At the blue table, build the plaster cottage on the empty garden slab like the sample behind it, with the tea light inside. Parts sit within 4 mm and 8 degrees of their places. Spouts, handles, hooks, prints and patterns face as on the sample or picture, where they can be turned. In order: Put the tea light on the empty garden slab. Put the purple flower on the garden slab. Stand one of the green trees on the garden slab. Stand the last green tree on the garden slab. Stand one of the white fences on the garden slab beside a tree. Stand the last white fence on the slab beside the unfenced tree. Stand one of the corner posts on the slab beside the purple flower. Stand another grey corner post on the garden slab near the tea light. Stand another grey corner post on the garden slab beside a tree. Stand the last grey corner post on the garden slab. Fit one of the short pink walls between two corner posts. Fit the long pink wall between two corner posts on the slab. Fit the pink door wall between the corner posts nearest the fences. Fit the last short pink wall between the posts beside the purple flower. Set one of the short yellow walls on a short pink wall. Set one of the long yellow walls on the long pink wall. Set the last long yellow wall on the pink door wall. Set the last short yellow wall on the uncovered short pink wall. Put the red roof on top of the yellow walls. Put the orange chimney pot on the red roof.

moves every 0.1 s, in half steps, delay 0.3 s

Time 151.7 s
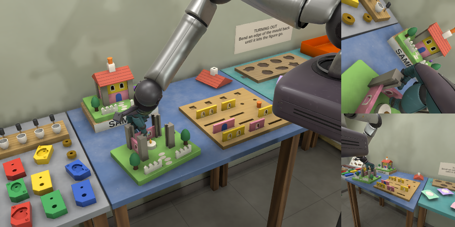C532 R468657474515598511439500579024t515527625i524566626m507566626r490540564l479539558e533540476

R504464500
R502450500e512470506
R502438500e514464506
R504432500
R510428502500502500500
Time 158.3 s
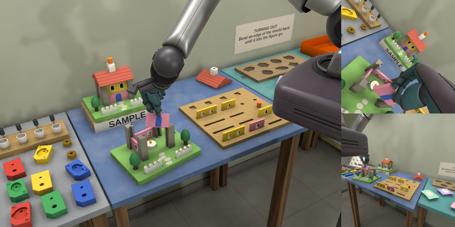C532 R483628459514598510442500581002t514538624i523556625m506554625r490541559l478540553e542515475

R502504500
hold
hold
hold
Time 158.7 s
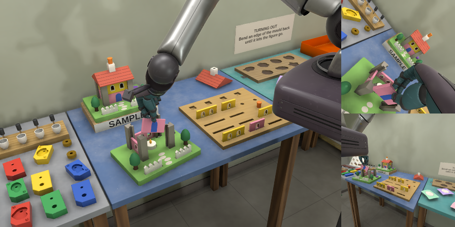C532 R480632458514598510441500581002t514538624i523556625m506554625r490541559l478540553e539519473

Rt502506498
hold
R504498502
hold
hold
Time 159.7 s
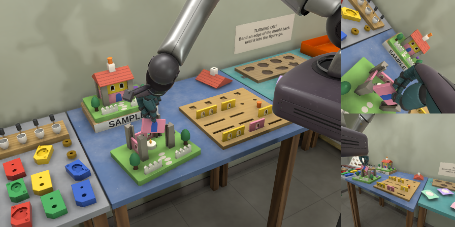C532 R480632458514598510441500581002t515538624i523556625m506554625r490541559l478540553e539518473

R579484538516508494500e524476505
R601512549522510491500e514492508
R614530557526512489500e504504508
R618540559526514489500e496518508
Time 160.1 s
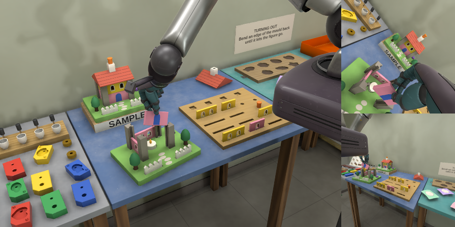C532 R483625459515598512442498581002t515538624i523556625m506554625r490541559l478540553e543513473

R620544559526514487500e490526510
R622544559526514487500e488534512
R622544559526516487500e486542514
R620546559526516487500e487550518
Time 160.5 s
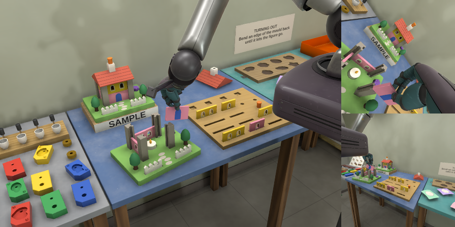C532 R501629469521595524447491584002t515538624i523556625m506554625r490541559l478540553e544512475

R618548559526516487500e485558518
R608556555524514487500e483570520
R595564547520514487500e483580520
R569570534514510492500
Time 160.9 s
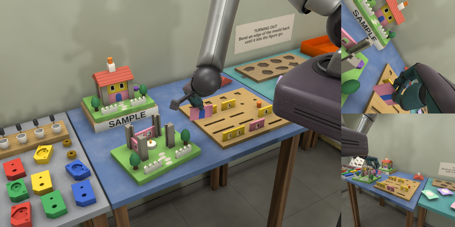C532 R520636479530589535454482587002t515538624i523556625m506554625r490541559l478540553e543519477

R545570523510506494500
R524558509
R512542504
hold
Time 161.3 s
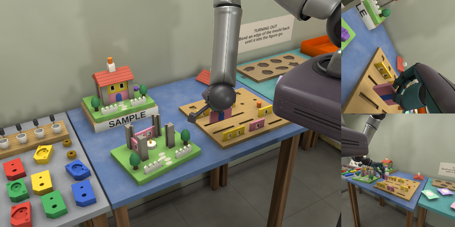C532 R537646487539582542459475588002t515538624i523556625m506554625r490541559l478540553e540531480

hold
R502502500
hold
hold
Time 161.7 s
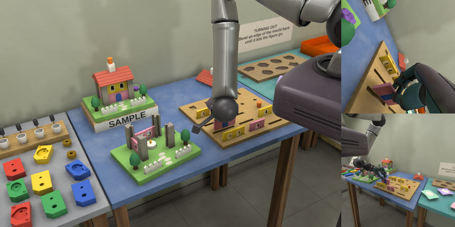C532 R540654489541580544459473587002t515538624i523556625m506554625r490541559l478540553e537540481

hold
R500500496504500500500
R500504492508500502500
R498506492
R500508496
R502508500t502505499i499495499
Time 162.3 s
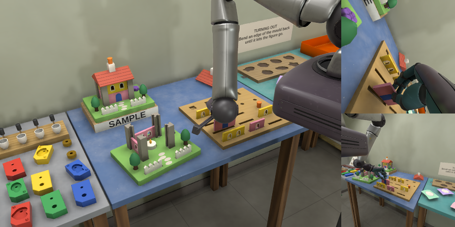C532 R540655489541580544459473587002t515538624i523556625m506554625r490541559l478540553e537540480

R502508500
R502510500
R502512500
R502512500
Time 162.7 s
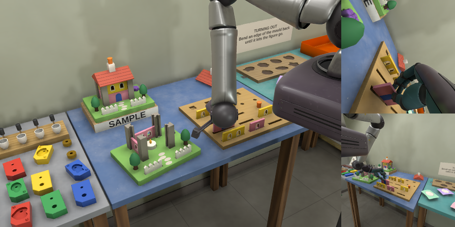C532 R539656488540579546459470586002t515538624i523556625m506554625r490541559l478540553e535543479

R504512500
R504510502
hold
hold
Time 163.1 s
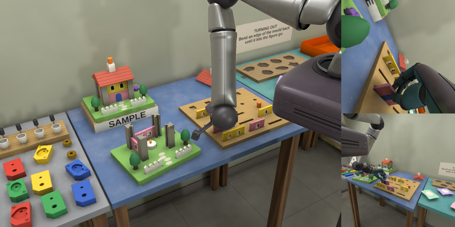C532 R539658488540579546459470586002t515537625i523555626m506554625r490541559l478540553e535545479

hold
Rt501503499i500498499m500499500
Rt501500500i501500500m500499500
Rt500498500i500502500m500502500
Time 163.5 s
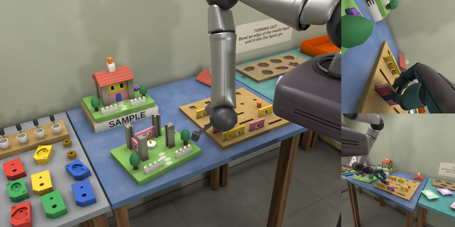C532 R539658488540579547459470586002t515537625i523555626m506554625r490541559l478540553e535546479

Rt500496500i500504500m500505500
R506504500t500490500i499511500m500512501r500500502l500500502
Ri500509500m500513502r500500503l500500503
Rt500495500m500507501r500500504l500500503
Rm500501500
Rr500500502l500500502
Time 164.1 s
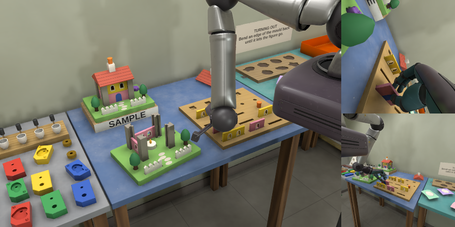C532 R539659488540579546459470586013t515532625i523561626m506560625r490541559l478540554e535546479

Rr500500502
R502498500498498500500
R502496502492496502500r500500502l500500501
R504494504484494506500r500499501
R504492506472492513500r500499501l501499502
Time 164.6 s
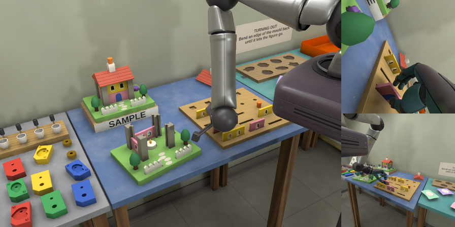C532 R539659488540579546459470586024t515527625i523566626m506566625r490541564l478540558e535546479

R506492506464490517500l501499501
R506494506459490519500e579436550
R506498506457490521500
R504502506457492521500
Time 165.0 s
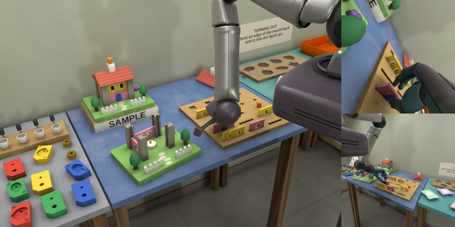C532 R539659489536585539457477588024t515527625i524566626m506566625r490540566l479540559e538542481

R504502506463494519500
R504502506470496515500
R504502502480498509500
hold
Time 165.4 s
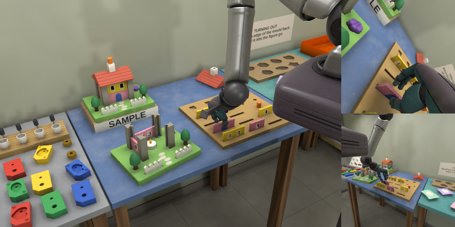C532 R539659489524595519454494589024t515527625i524566626m506566625r490540566l479539559e551532489

R502500500496500502500
hold
hold
hold
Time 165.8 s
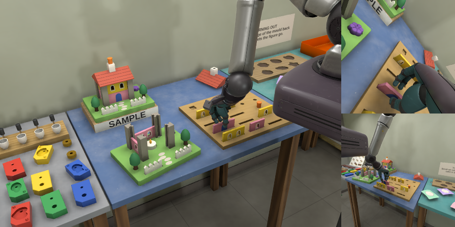C532 R539660489519598509453501588024t515527625i524566626m506566625r490540566l479539559e559527493

hold
hold
R500500498
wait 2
Rt500506500i500494500m500495500
hold
Rt500506500i500494500m500495500
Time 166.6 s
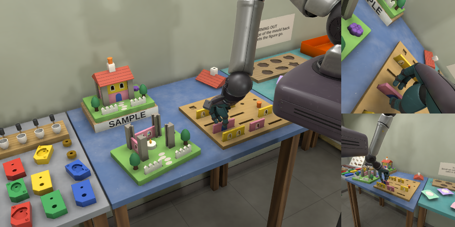C532 R539660489518598509453501588024t515527625i524566626m506566625r490540566l479539559e560527493

Rt500505500i500494500m500495500
Rt500505500i500494500m500495500
Rt500505500i500494500m500495500
Rt500502500m500495500
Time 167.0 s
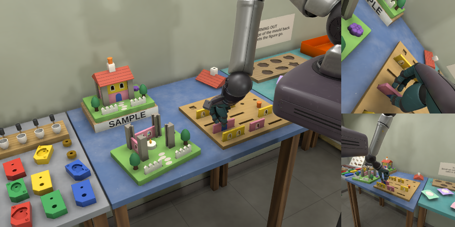C532 R539660489518598509453501588011t515534625i524560626m506561625r490540566l479539559e560528493

Rt500501499i500499499m500495500
Rt500506498i499496498m500499499
Rt501511497i499495498m500499498r500500498l500500498
R502496500r500500497
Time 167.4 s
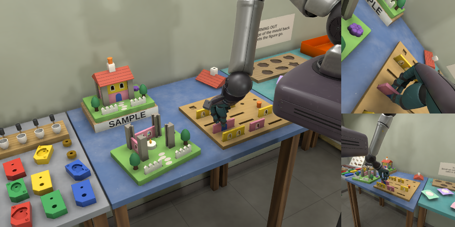C532 R539660489518598509453501588005t515535625i524555626m506555626r490540566l479539559e560527493

R502488500t501509498r500500497l501500497
R502476498t501508498m500497499r500500497
R500460498r500500497l500500498
R494440496
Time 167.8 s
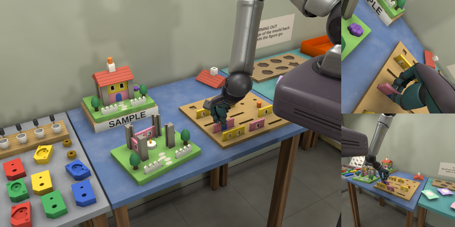C532 R539660489518598509453501588004t515537625i524555626m506556625r490540564l479539558e560527493

R486422490500498500500m500496498r500501498l500501498e513420470
R467410481e507410456
R445408468500496500500
R425414458500494500500r499501499
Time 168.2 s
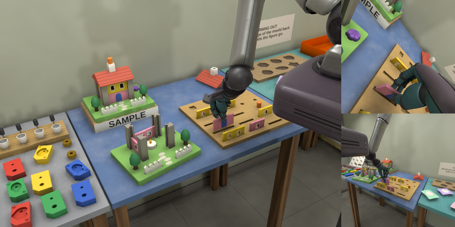C532 R538653489518598509453501589004t515537625i524555626m507556626r491540561l479539555e560522491

R409426449500492500500
R398442443500492500500
R390456439500492500500e455478449
R388466437498492500500e455494459
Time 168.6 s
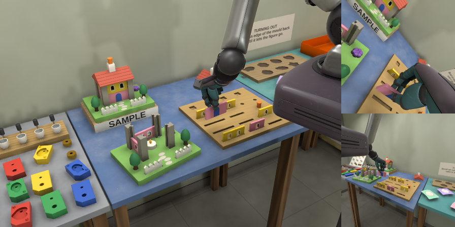C532 R531640485518598509452501588003t515537625i524555626m507556625r490541560l479540554e560507483

R388470437498492502500
R388474439500490502500
R390478439500490502500
R394484441500492502500
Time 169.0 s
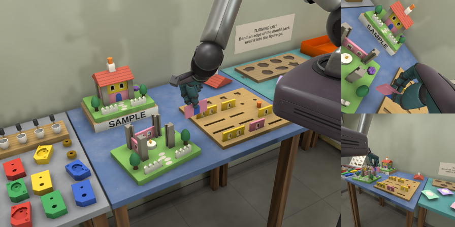C532 R511631474518598510447501585003t515537625i524555626m507556625r490541559l479540554e553502473

R400490443500492502500
R413500450
R429512460500494502500
R451522471
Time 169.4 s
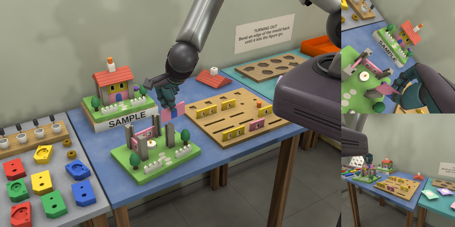C532 R492628464516598511443501582003t515537625i524555626m507556625r490541559l479540554e545503467

R474524485
R492520494500498500500
hold
hold
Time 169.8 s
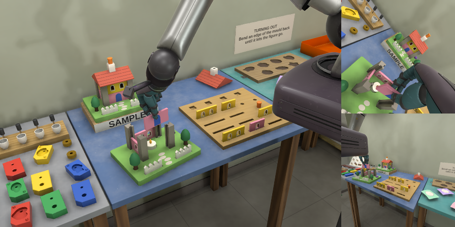C532 R480630458516598511441500580003t515537625i524555626m507556625r490541559l479540554e537508463

hold
R502498500
hold
Rt502508498i499496499m499496498
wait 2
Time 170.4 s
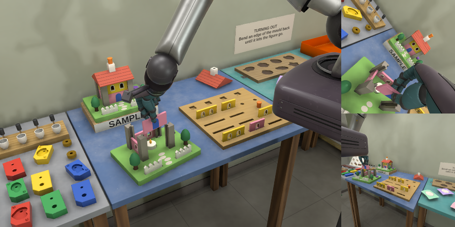C532 R479632458516598511440500580003t515537625i524555626m507556625r490541559l479540554e535511463

R504496500
hold
hold
hold
R504500500500506502500
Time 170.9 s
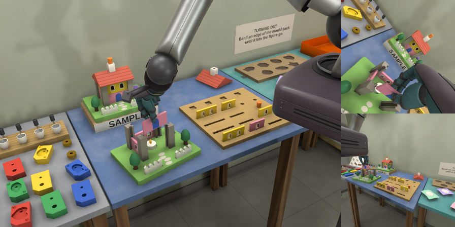C532 R479632458516598511440500580004t515537625i524555626m506556625r490541559l479540554e535511463

R504502498502510504500
R504504498e494512502
R504506498
R504506500500502502500
hold
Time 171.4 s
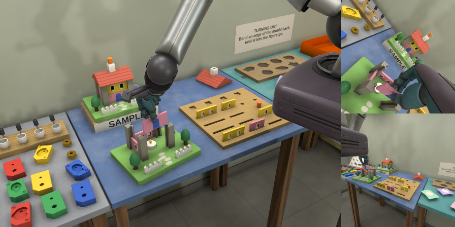C532 R480632458515598511442500581004t515537625i524555626m506556625r490541559l479540554e535511462

R504504500
R504506500
R502506500
R502506500
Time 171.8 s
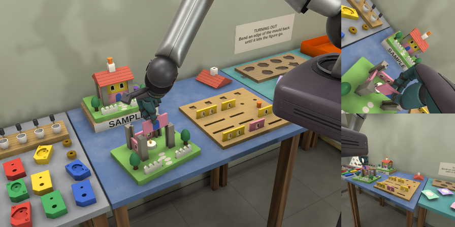C532 R480633457514598511444499583004t515537625i524555626m506556625r490541559l479540554e534513463

R502506500
R504506500
hold
hold
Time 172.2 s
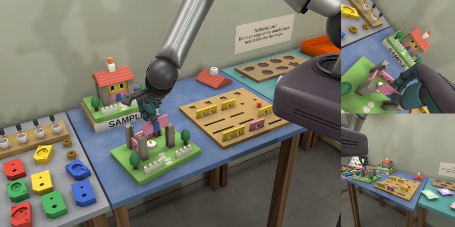C532 R480634457514598511444499583004t515537625i524555626m506556625r490541559l479540554e534513463

hold
R502506500
R502514500
R502528500
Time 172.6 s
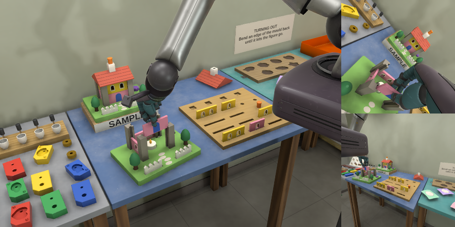C532 R480635457514598511444499583004t515537625i524555626m506556625r490541559l479540554e533514463

R502540500
R502550500500498502500
R502556500
R502558500
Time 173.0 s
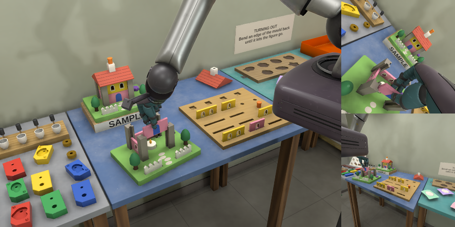C532 R480638457514598511444499583004t515537625i524555626m506556625r490541559l479540554e532516463

R504558500
R504552500
R502542500
R502532500
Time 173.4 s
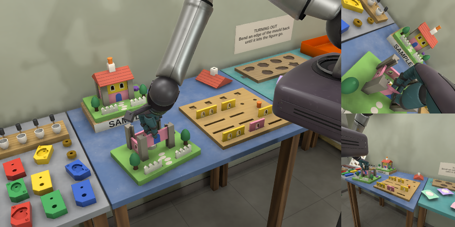C532 R480648457513598511443498582004t515537625i524555626m506556625r490541559l479540554e529523463

R502522500
R502512500
hold
hold
